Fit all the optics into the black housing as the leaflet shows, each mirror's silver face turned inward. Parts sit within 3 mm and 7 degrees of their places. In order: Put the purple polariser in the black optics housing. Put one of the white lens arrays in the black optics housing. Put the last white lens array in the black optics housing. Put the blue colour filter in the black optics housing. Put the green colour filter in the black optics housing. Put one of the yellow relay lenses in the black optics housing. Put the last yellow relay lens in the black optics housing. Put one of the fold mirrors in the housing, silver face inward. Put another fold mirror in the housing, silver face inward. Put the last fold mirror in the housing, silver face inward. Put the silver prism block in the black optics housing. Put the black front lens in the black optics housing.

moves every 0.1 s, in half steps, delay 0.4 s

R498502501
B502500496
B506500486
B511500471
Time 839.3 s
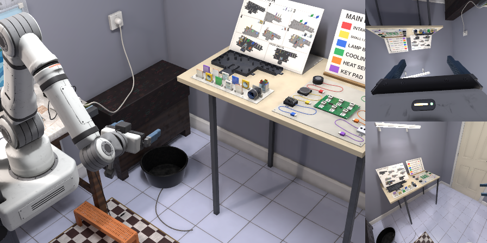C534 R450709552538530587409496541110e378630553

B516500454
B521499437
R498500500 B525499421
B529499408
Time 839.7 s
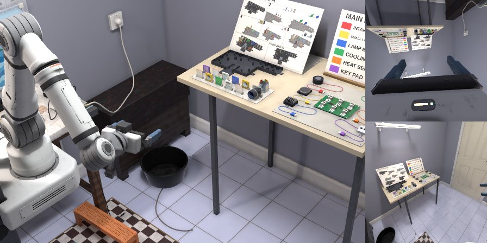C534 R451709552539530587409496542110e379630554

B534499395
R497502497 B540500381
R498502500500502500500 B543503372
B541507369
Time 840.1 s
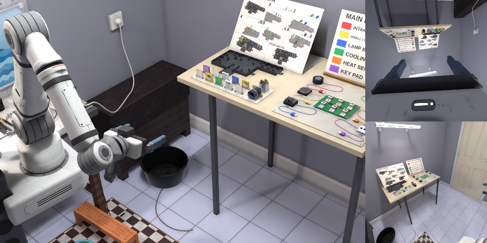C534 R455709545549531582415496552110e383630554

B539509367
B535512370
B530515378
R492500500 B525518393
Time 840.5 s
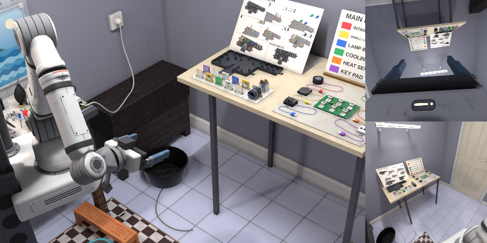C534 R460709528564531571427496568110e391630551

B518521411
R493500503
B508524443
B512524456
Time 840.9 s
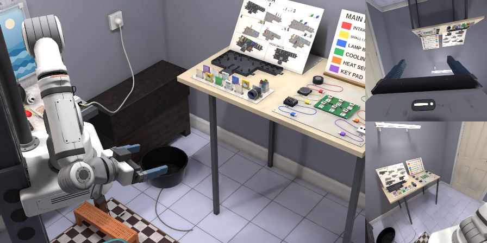C534 R460709516573531561437496578110e395630548

R499502504500498500500 B517524465
B522523472
B527523481
B533522490
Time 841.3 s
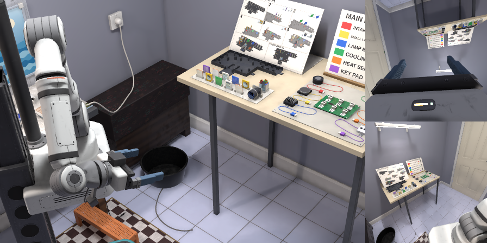C534 R459709511577530556442496582110e396630547

B539522499
B544521506
R503500505 B548521511
B551520515
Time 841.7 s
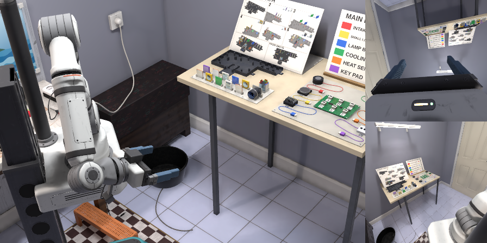C534 R470709515577530557441496581110e407630550

B554520518
B556519521
B556518521
B554518523
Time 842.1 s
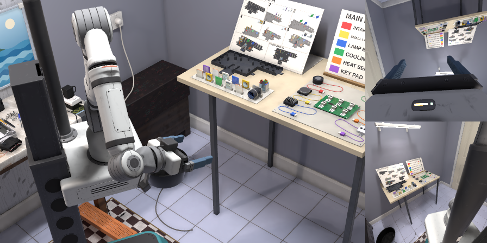C534 R493709526573530561437496578110e427630557

B553518523
B551517522
B548517520
B544516516
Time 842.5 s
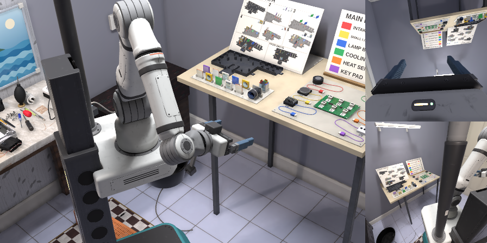C534 R522709543568530567431496572110e452630569

R498502501 B539516513
B534516511
B528516508
B522516504
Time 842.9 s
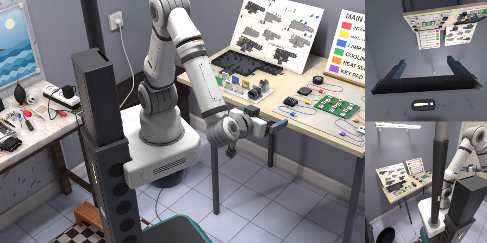C534 R547709561562530572425496566110e476630582

B515516499
B508516494
hold
hold
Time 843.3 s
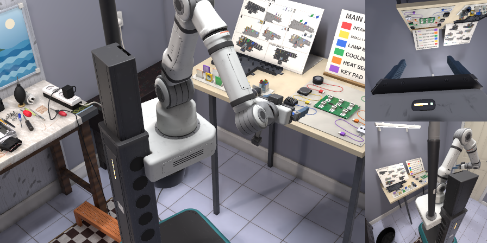C534 R563709575558530576421496561110e492630591

hold
hold
hold
hold
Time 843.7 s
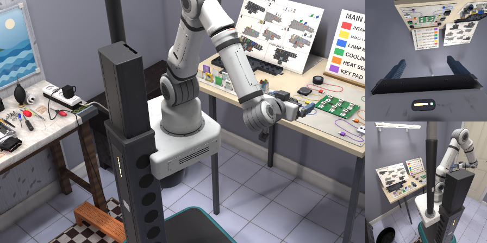C534 R566709577557530576421496561110e497630595

hold
hold
hold
hold
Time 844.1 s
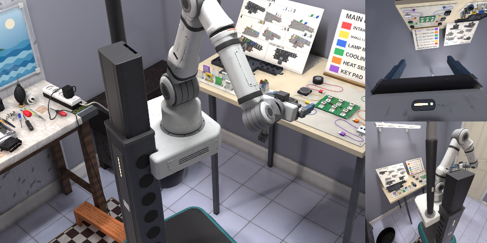C534 R567709577558530576421496561110e497630594

R499502504500500500460 B500500500
R502504509498498501460
R508508520497492503460
R508508528495488503460
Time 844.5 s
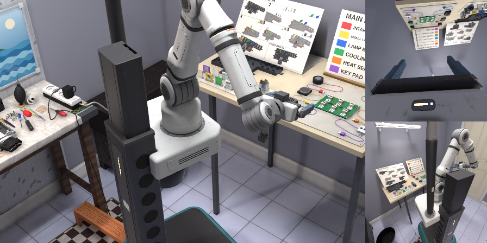C534 R566709577558530576421496561110e497630594

R512514544492482506460
R519520562488476507462
R518524572486472509500
R517524576486470509500
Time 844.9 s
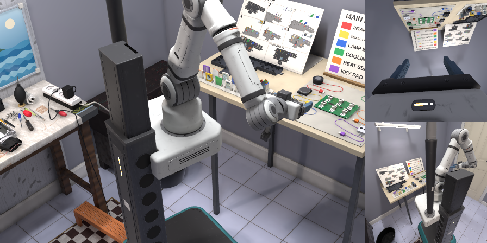C534 R568710580553533578418496558082e499630595

R515524577484470509500
R513524577482468508500
R508522574482468506500
R506522571483470504500
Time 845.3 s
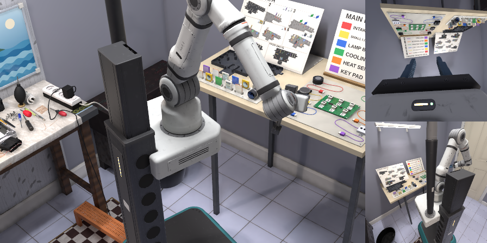C534 R572714592537542583410495543050e502630599

R504522571483470504500
R502522570481468502500
R501520568481468502500
R499520567482470500500
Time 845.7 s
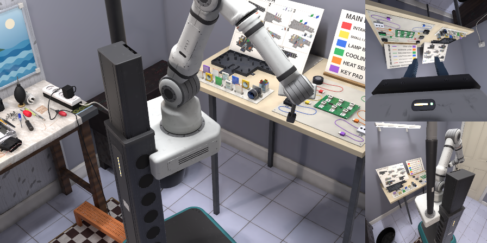C534 R575719608515554583403494522044e507629605

R497518565482470500500
R497518565480468497500
R496516563481468495500
R494516562482470496500
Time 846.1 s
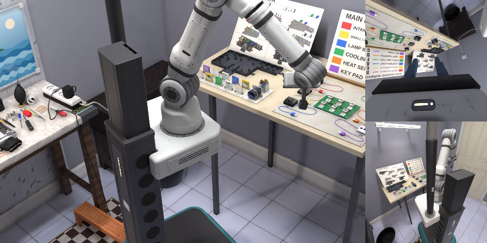C534 R576723623495565575400493499044e511629612

R494514562483470494500
R494514562483468492500
R494512562483468492500
R492512560483470492500
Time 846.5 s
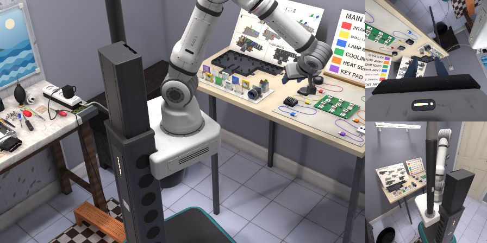C534 R575727636480576562403493477044e513629619

R492512560484470490500
R492510562486470489500
R489508563486470489500
R490506561487468487500
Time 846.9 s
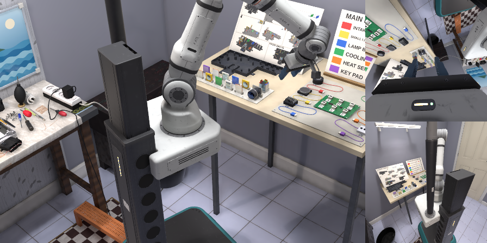C534 R574729649471584546411493455044e514628627

R489506563487468485500
R487504565489470485500
R487504565491470486500
R487502567491468486500
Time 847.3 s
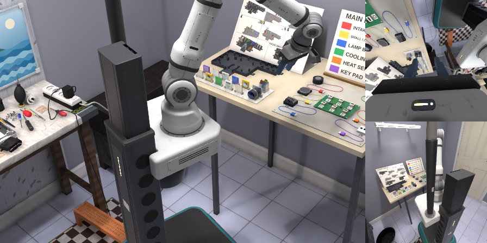C534 R573731662469591529423494437044e513628634

R484502568491468484500
R480500569491468484500
R480498569493468484500
R477498571494468482500
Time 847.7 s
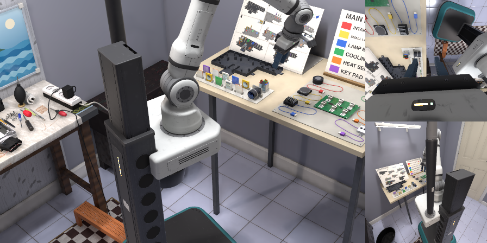C534 R571732676474596514439495421044e511628641

R475498572496468483500
R471494573498468483500
R468494575498468481500
R466492576498468481500
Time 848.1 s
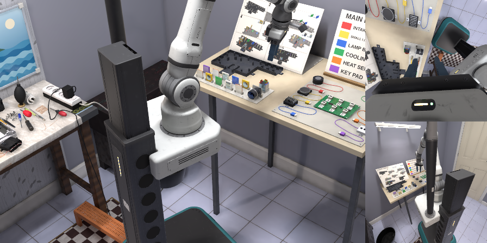C534 R567731691484599503460496409044e508628648

R462490577500468482500
R457490578502468484500
R453490577502468484500
R449488579504466482500
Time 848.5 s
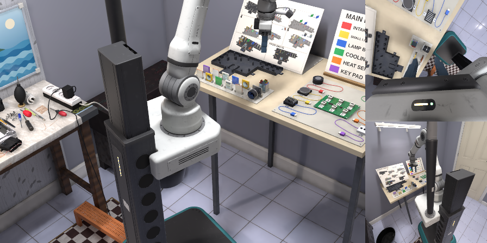C534 R561730706498600497482497402044e503628653

R443486577504466482500
R439486576506466483500
R435486577506466483500
R429484576506466485500
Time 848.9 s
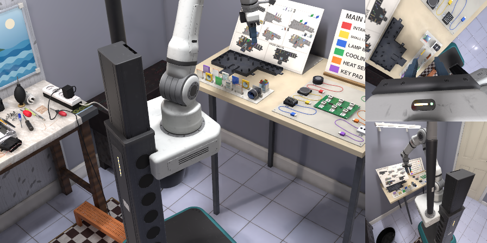C534 R552727723512599499507498400044e498628658

R423482575507466485500
R418480571509466486500
R412480568509466486500
R409480565509466488500
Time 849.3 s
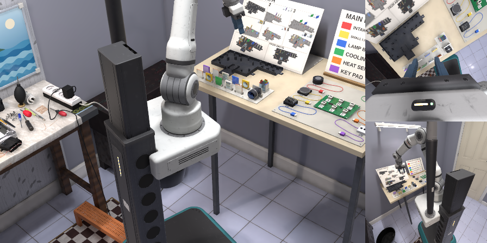C534 R539723739524597507532499405044e491627661

R413482558511468488500
R419482549510472490500
R434486536508478494500
R451492528505484495500
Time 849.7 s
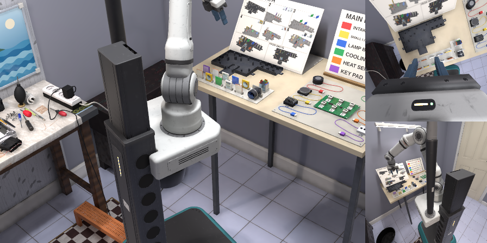C534 R521718754532593520555499416044e485627662

R472496516503490497500
R486500509
R495502503
hold
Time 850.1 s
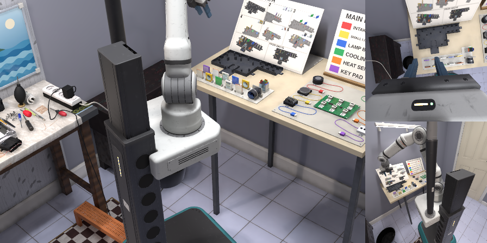C534 R505714764533589532570500429044e479627663

R498502501
hold
hold
hold
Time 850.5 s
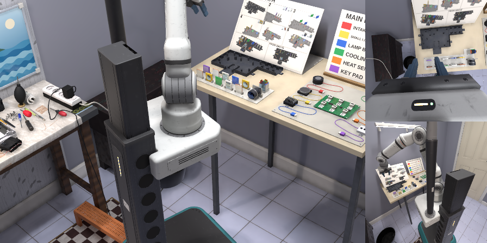C534 R503714765533588533572500430044e479627663

R499504504
R497506503
R497506503
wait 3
R500508502
R500518502e504510484
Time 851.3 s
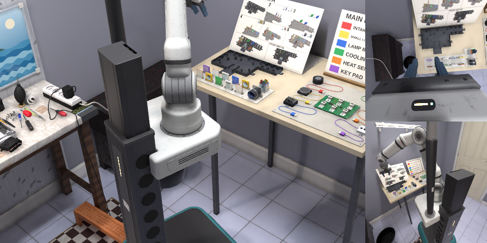C534 R503714765533588533572500430044e478627663

R500528502e502522484
R500536502e502532482
R499544504e504536484
R497554503e503540488
R498554501e503538488
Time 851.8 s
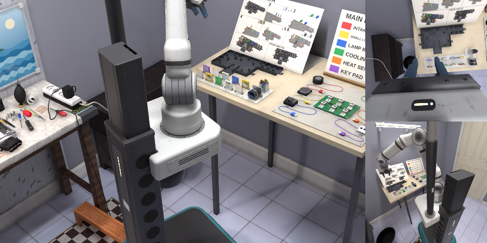C534 R503717765533588533572500430044e479628664

R498548501e503536486
R500544502e504536484
R500544502e504536484
R500544502e503536486
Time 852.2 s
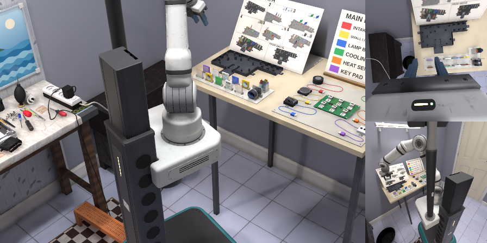C534 R503726766533588533572500430044e479637664

R500542502e503536486
R497544503e503536486
R497542503e501536486
R500544502e503536486
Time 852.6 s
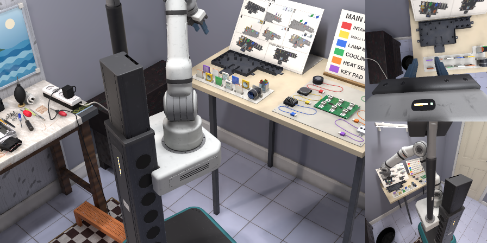C534 R503736765533588533572500430044e479646664

R500542502e504536484
R500544502e502536484
R498544501e501536486
R498544501e503536486
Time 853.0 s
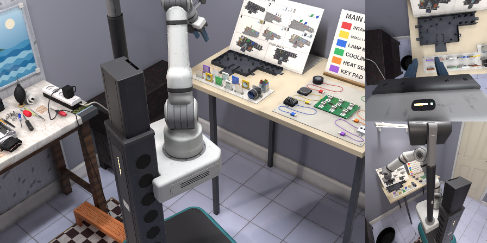C534 R503746766533588533572500430044e479657664

R500542502e501536486
R500544502e503536486
R500542502e503536486
R498542501e501536486
